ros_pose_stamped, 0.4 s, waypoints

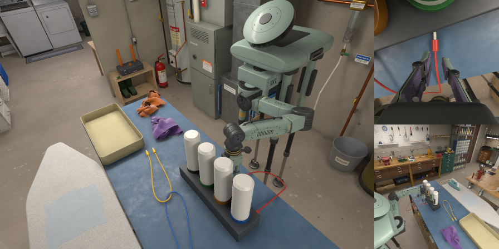R 634 257 69, 0 1 -100, -36 -93 -1, 22. Base. Camera 1136 698 922, -42 -65 -64, -79 61 -9
pose: {position: {x: 0.6337, y: 0.2570, z: 0.0688}, orientation: {x: -0.983, y: 0.183, z: -0.001, w: 0.003}}
gripper: {position: 0.0218}
base: {forward: 0.0000, left: 0.0000, turn_left: 0.000}

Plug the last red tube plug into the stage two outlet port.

pose: {position: {x: 0.6451, y: 0.2573, z: 0.0177}, orientation: {x: -0.985, y: 0.171, z: -0.001, w: -0.003}}
base: {forward: 0.0002, left: 0.0001, turn_left: 0.000}
